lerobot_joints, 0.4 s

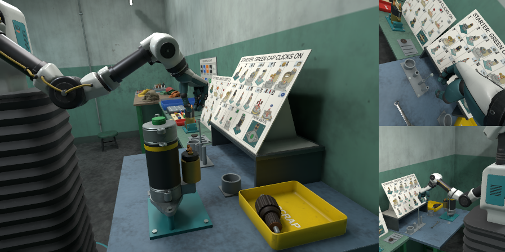R joints 41 4 79 22 -86 -27, 624 -209 218, 2 0 -100, 86 50 1, 20, tips 15 30 124, 23 64 125, 6 64 125, -10 40 66, -21 39 59. Torso joints 445. Base. Camera 461 -973 361, 18 95 -25, 98 -20 -7
{"j1.pos": 41.0, "j2.pos": 4.3, "j3.pos": 78.5, "j4.pos": 21.6, "j5.pos": -85.9, "j6.pos": -27.3, "grip.pos": 20, "thumb_x.pos": 14.8, "thumb_y.pos": 29.6, "thumb_z.pos": 124.3, "index_x.pos": 23.4, "index_y.pos": 63.9, "index_z.pos": 125.1, "middle_x.pos": 6.4, "middle_y.pos": 64.5, "middle_z.pos": 125.0, "ring_x.pos": -9.7, "ring_y.pos": 40.5, "ring_z.pos": 65.6, "little_x.pos": -21.5, "little_y.pos": 39.4, "little_z.pos": 59.3, "t1.pos": 444.8, "forward.pos": 0.0, "left.pos": 0.0, "turn_left.pos": 0.0}

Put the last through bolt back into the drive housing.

{"j1.pos": 45.5, "j2.pos": -1.4, "j3.pos": 66.2, "j4.pos": 15.9, "j5.pos": -78.6, "j6.pos": -27.7, "grip.pos": 21, "thumb_x.pos": 14.8, "thumb_y.pos": 29.7, "thumb_z.pos": 124.3, "index_x.pos": 23.2, "index_y.pos": 64.4, "index_z.pos": 125.5, "middle_x.pos": 6.4, "middle_y.pos": 65.1, "middle_z.pos": 125.0, "ring_x.pos": -9.7, "ring_y.pos": 40.5, "ring_z.pos": 65.6, "little_x.pos": -20.9, "little_y.pos": 39.4, "little_z.pos": 58.5, "t1.pos": 444.8, "forward.pos": 0.0, "left.pos": 0.0, "turn_left.pos": 0.0}
